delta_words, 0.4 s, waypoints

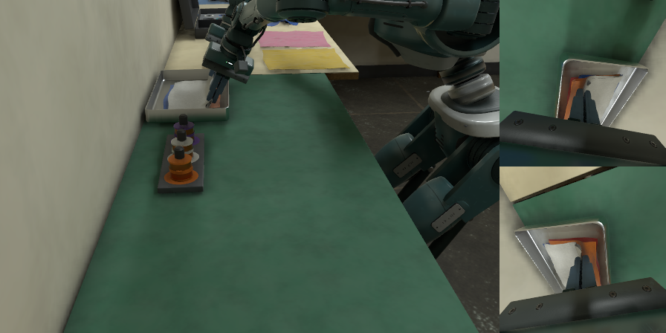R -104 407 1394, -40 90 -19, 91 42 5, 2. L -94 406 1192, -42 89 15, -91 -42 -5, 2. Base. Camera 449, -1 45 89, 100 1 0

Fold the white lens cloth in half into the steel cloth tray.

R left 8 up 4 near 1 open 17 L left 8 up 4 tipaway 0 open 17 B500500500
